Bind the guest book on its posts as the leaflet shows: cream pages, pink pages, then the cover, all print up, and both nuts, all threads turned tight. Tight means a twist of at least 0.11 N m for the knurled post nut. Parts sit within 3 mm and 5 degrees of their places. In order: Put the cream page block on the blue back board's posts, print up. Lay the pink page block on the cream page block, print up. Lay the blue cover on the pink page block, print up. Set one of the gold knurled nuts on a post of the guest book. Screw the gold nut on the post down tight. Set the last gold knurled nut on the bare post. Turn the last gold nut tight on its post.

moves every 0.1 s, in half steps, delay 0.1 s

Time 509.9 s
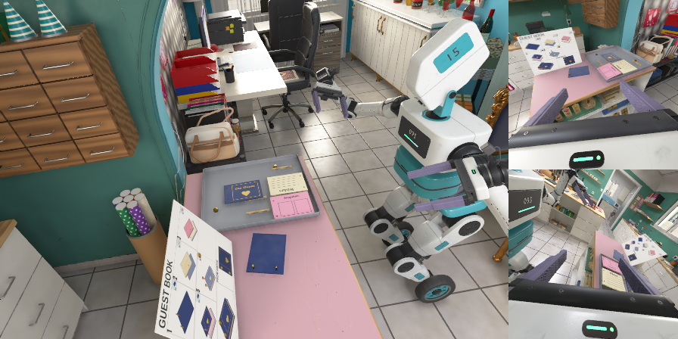C538 R566671555501530405407464488128e609710635 L600668420412542521521495598128e682708386

hold
R500496500 L500496500
R500488500e500488500 L500488500e500488500
R500476500e502476500 L500476500e500476500
R500464500e502464500 L500466500e500466502
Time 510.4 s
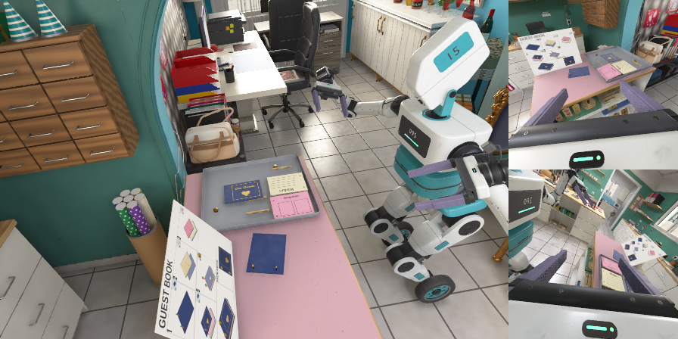C538 R566669555501530405407464488128e608709635 L600666420412542521521495598128e682707386

R500456500e500456500 L500456500e500456500
R500448500e496450501 L500448500e499446496
R500450500e496454499 L500448500e501448496
R500456500e498458499 L500456500e500456500
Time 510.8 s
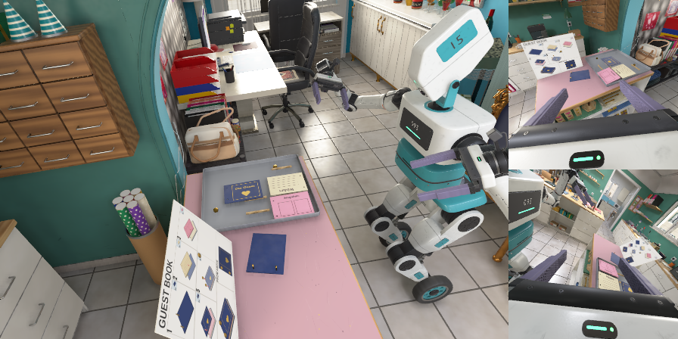C538 R566658555501530405407464488128e608700635 L600656420412542521521495598128e682697385

R500458500e502458500 L500460500e500460500
R500458500e500458502 L500460500e500460500
R500462500e500462500 L500460500e500462500
R500462500e500462500 L500460500e500460500
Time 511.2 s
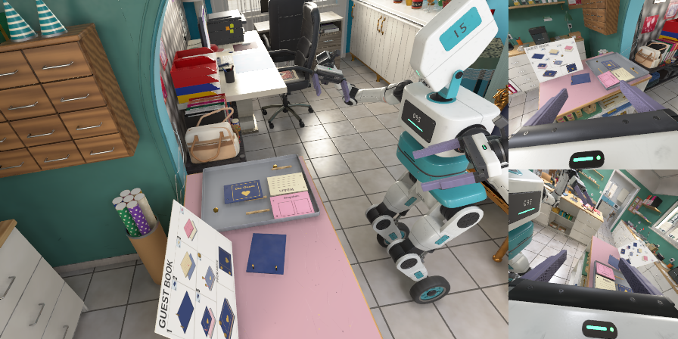C538 R566649555501530405407464488128e608690635 L600646420412542521521495598128e682687385

R500462500e500462500 L500462500e500462500
R500460500e500460500 L500462500e500462500
R500460500e500460500 L500460500e500460500
R500460500e500460500 L500460500e500460500
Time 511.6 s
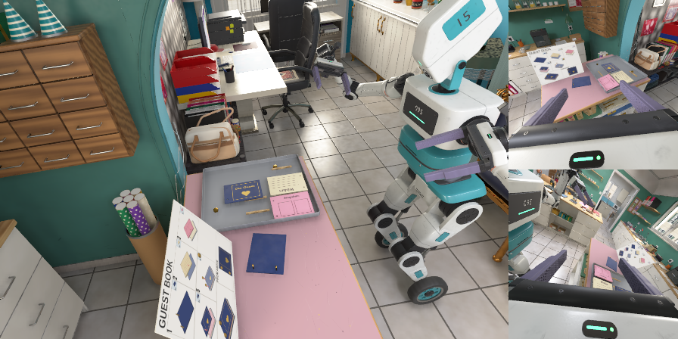C538 R566639555501530405407464488128e608679635 L600637420412542521521495598128e682677385

R500464500e502462500 L500462500e500464500
R500460500e500460500 L500460500e500462500
R500460500e500460500 L500460500e500460500
R500460500e500460500 L500462500e500462500
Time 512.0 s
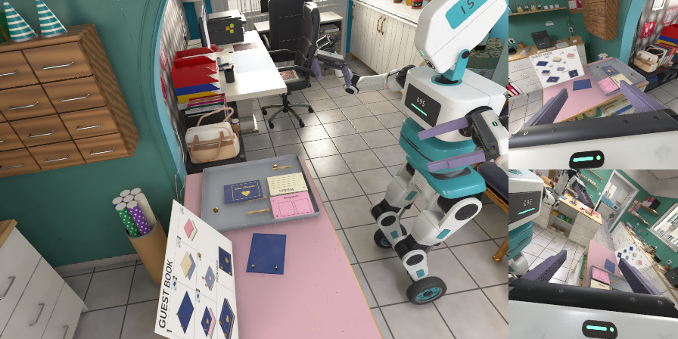C538 R566632555501530405407464488128e608673635 L600629420412542521521495598128e682670385

R500466500e502464500 L500468500e499468502
R500476500e506472501 L500476500e499478506
R500490500e506486501 L500488500
hold
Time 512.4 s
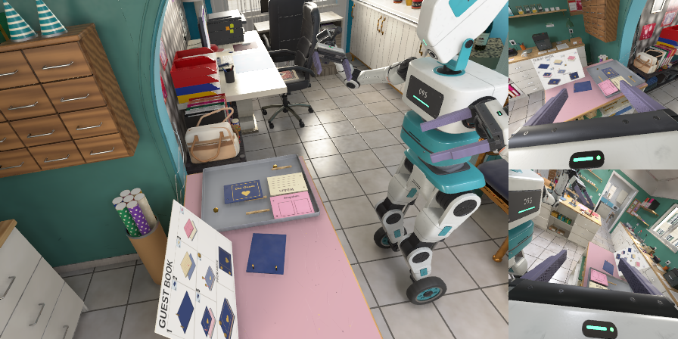C538 R566625555501530405407464488128e608665635 L600623420412542521522495598128e682663386

hold
hold
hold
L489520507505504497500
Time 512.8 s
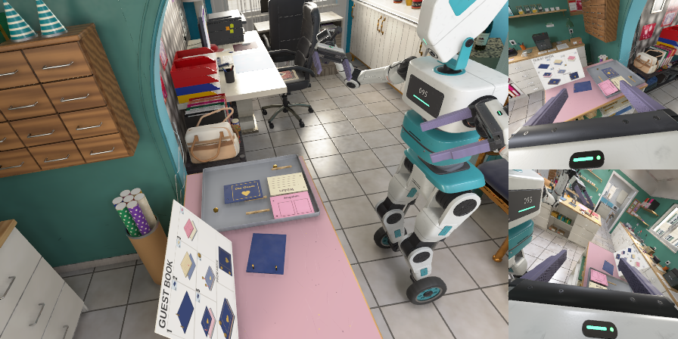C538 R566626555501530405407464488128e609665635 L600623420412542521521495598128e682663386

L476546514511508493500
L464570521514510491500
L457584526518512488500
L456590533519512485500
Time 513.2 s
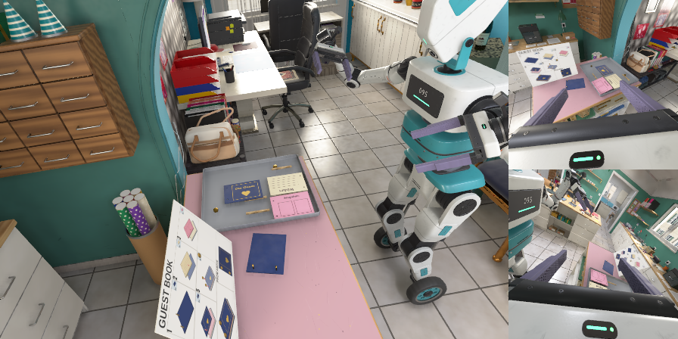C538 R566626555500530405407464488128e609665635 L594634424416545530527486595128e682669388

L455592535519512483500
L456592541516512482500
L459592544514510480500
L460590550512508479500
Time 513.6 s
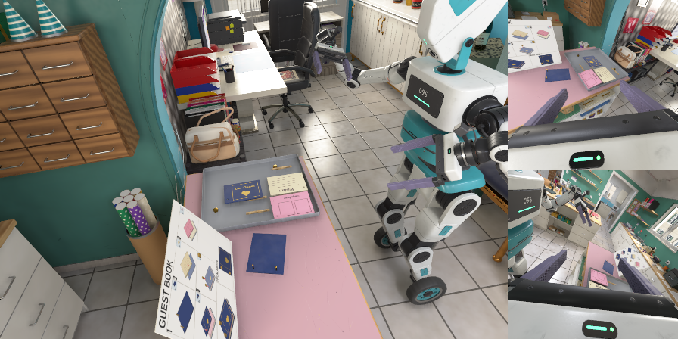C538 R566626555500530405407464488128e609665635 L583657433427552545533468589128e683676392

L462584556507508478500
L468574559503506477500
L474566557500502475500
L480558556498500476500e444466482
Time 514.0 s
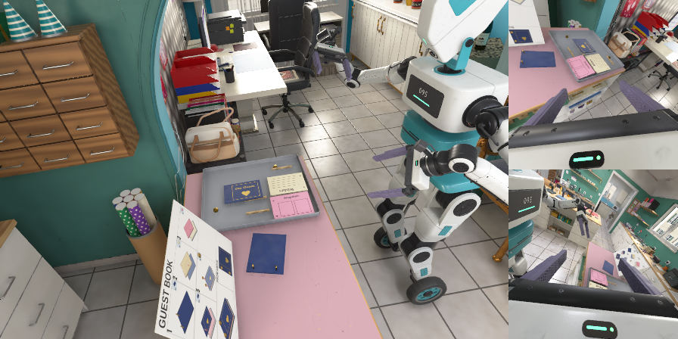C538 R566626555500530405407464488128e609665635 L577672445438560550531460586128e681670388

L484548555495500477500e417514505
L485542557493500477500e401540523
L484544565490498474500e387540535
L484550580485496471500e372524542
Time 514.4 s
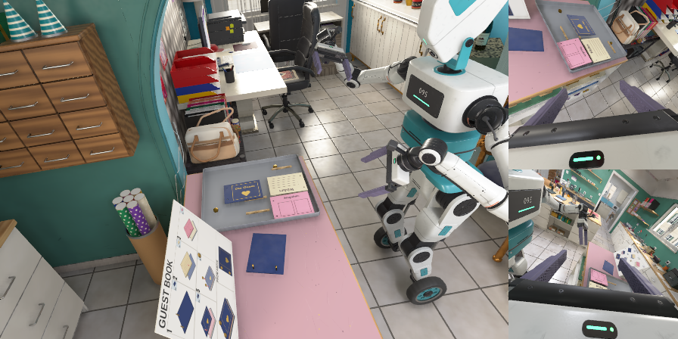C538 R566625555500530405407464488128e609665635 L573684459453575546522459588128e658672391

L480550589483494471500
L478548589481494472500
L480546591481494472500
L478544589482492474500
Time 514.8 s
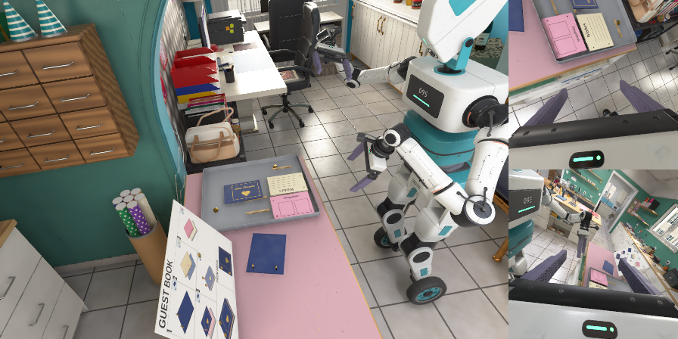C538 R566626555500530405407464488128e609665635 L569694476467588535511467594128e636674401

L478542591482492475500e404484590
L476540592482492477500e412466588
L474540590482492477500e421458592
L474538590483492479500e429452601
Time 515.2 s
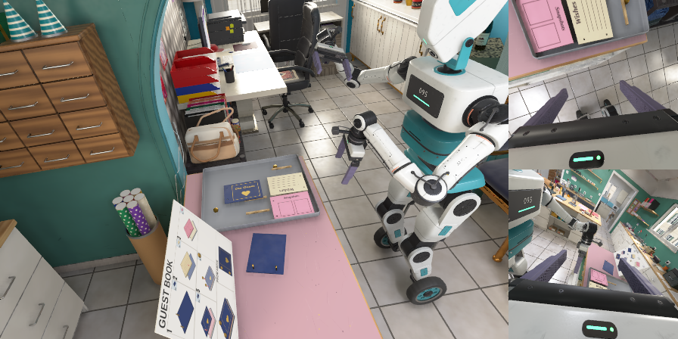C538 R566626555500530405407464488128e609665635 L563704499485597518498482598128e609668428

L474536590481490482500e442458612
L475534586482490484500
L478528573487492487500
L484520555491494490500
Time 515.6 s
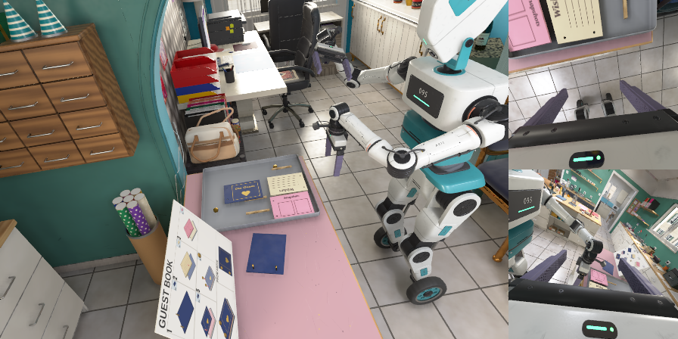C538 R566626555500530405407464488128e609665635 L558711515497600503491496600128e600661447

L491512531495498495500
L495506514
L497500503502500501500
hold
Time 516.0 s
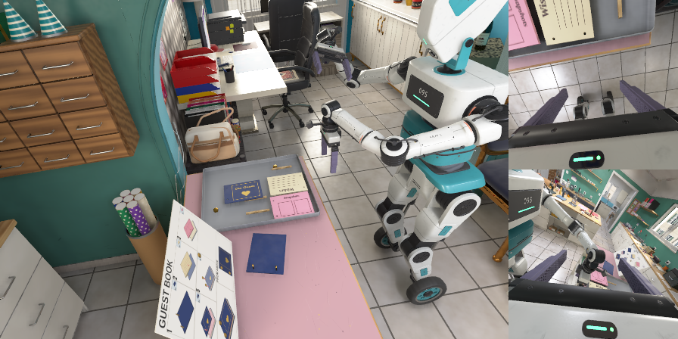C538 R566626555500530405407464488128e609665635 L557713521500600499489501599128e599658460

hold
B505500505
B517500519
B533501536
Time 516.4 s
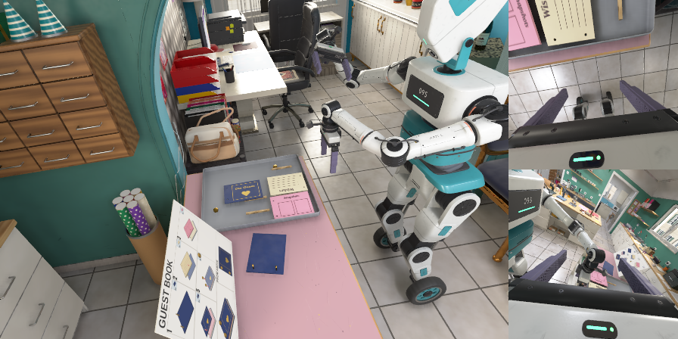C538 R565625554501530405408464487128e607665634 L556713519500600500488500599128e598659459

R492504494 L495506495 B546502549
R492502494 B553503556
B552503556
L502498500 B544502549
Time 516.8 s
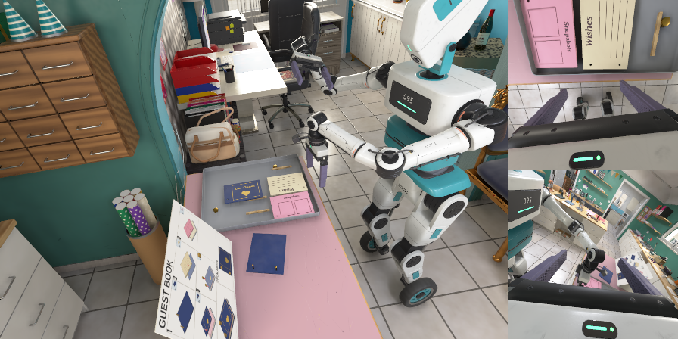C538 R538626528518530406411465472128e565665614 L535713493500600500471500596128e588659440

B532501535
B516500518
R506498507 L503498505 B509500498
B517500477
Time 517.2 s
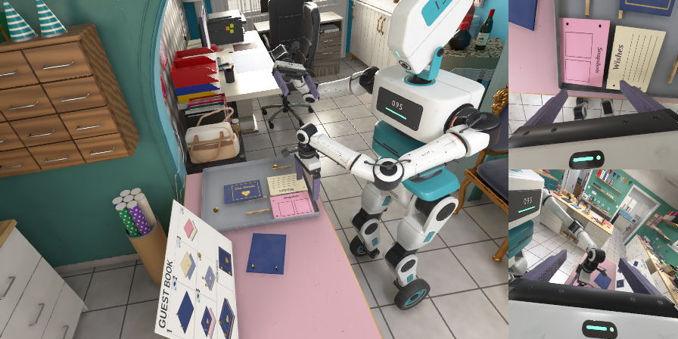C538 R528626516525530408413465465128e550665605 L528713481500600501465500594128e584659432

L499500504 B533499460
R489504498 B547498448
B553497443
B551498444
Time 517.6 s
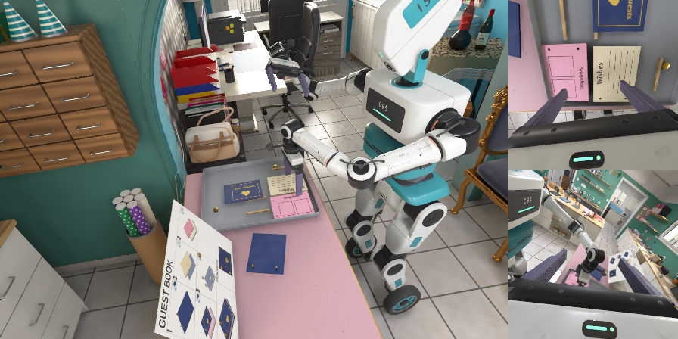C538 R516625526512530405409464477128e549665610 L511713491500600500477500597128e565659435

B541498454
B527499470
B510500488
R505498497
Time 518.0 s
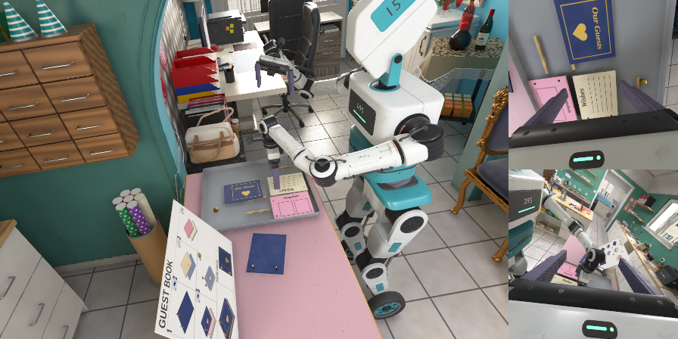C538 R503626537501530405407464488128e547665616 L494713502500600500489500599128e538659441

hold
L500500498
hold
hold
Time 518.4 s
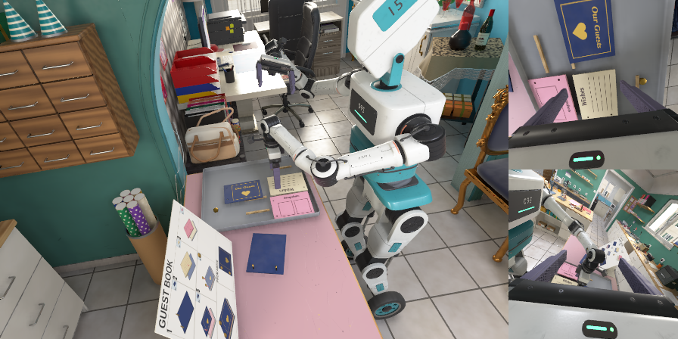C538 R505625536501530405407464488128e547665616 L496713502500600500489500599128e538659441

hold
hold
hold
hold
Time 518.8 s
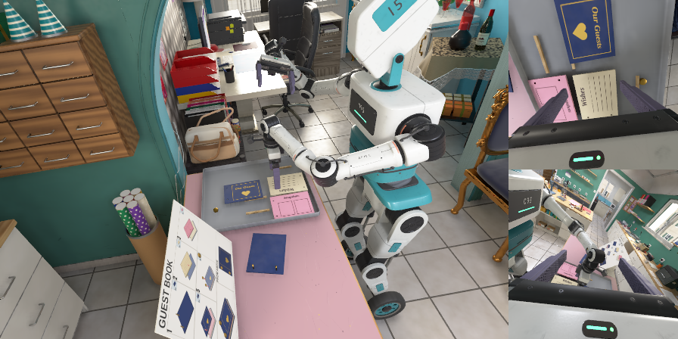C538 R505625536501530405407464488128e547665616 L495713502500600500489500599128e538659441

hold
L514516505
L525534511
L527544510
L520546506500502500500
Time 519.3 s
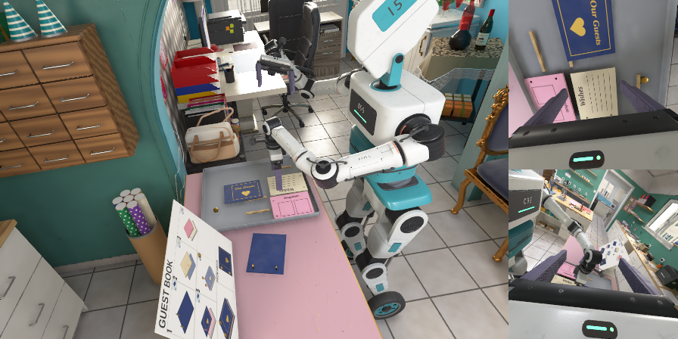C538 R505625536501530405407464488128e547665616 L499718503500600500489500599128e539663440

L509542504
L502534501
L500518502
hold
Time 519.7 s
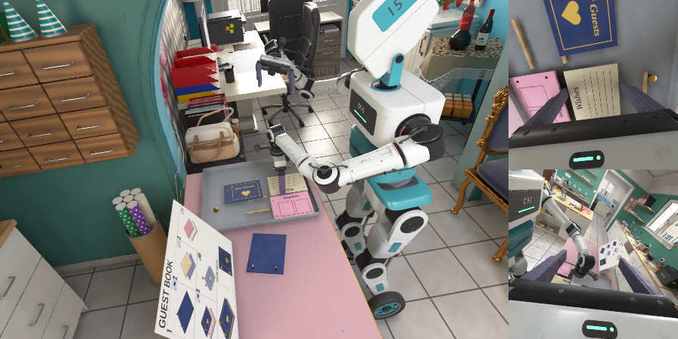C538 R505625536501530405407464488128e547665616 L501726504500600500489500599128e540666440

hold
L502500500500500500482
hold
hold
hold
